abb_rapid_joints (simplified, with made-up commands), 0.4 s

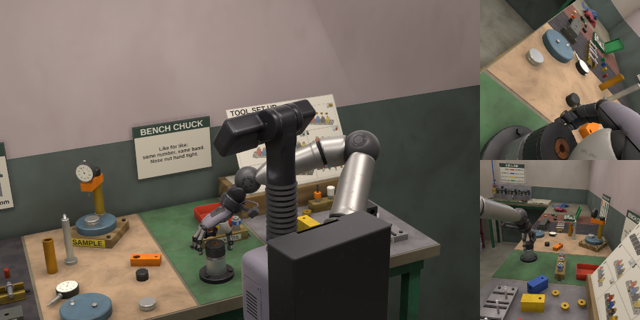R joints 153 43 41 126 137 34 164, 384 -20 81, 0 -1 -100, 39 92 0, 64, tips 13 1 104, 20 77 105, 6 78 105, -8 34 55. Torso joints 634. Base. Camera -961 700 867, 81 -48 -34, -53 -85 -4
MoveAbsJ [153.4,43.1,41.2,126.5,136.6,34.5,164.0], v10, fine, tool0;
g_MoveTo 63.7;
Set_thumb [12.8,1.0,104.4];
Set_index [20.1,77.2,105.2];
Set_middle [5.8,77.6,105.4];
Set_ring [-8.5,33.9,55.2];
Set_torso [633.9];
Set_base [0.0,0.0,0.0];

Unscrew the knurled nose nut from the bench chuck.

MoveAbsJ [159.6,39.1,36.1,128.8,136.1,29.4,173.0], v80, fine, tool0;
Set_middle [5.8,77.4,105.4];
Set_ring [-8.5,33.4,55.6];
Set_torso [633.0];
Set_base [-0.1,0.0,0.0];
